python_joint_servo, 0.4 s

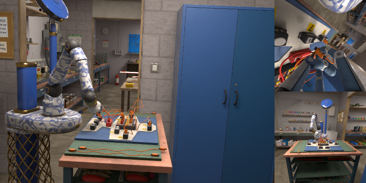R joints 14 27 0 133 51 67 -163, 322 120 123, -23 79 -57, -19 54 82, 21, tips 0 28 101, 14 0 147, -13 3 147. Torso joints 572. Base. Camera 1186 -1442 555, -34 93 -15, 93 35 4
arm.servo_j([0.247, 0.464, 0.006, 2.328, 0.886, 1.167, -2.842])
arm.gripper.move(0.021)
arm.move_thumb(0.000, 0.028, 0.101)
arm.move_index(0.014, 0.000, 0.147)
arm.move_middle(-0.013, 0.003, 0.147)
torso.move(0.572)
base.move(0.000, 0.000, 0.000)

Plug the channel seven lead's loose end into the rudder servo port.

arm.servo_j([0.227, 0.538, -0.017, 2.324, 0.916, 1.140, -2.909])
arm.gripper.move(0.006)
arm.move_index(-0.001, 0.000, 0.141)
arm.move_middle(0.001, -0.001, 0.140)
